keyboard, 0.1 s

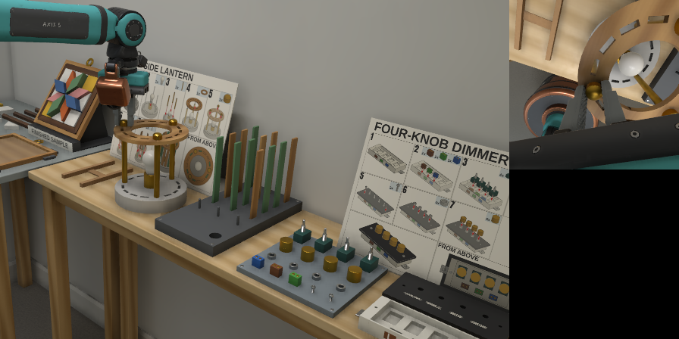R -289 418 1349, 0 100 0, 100 0 -9, 21. Camera 619, 3 36 93, 100 -7 0

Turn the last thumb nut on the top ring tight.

> e2 x10
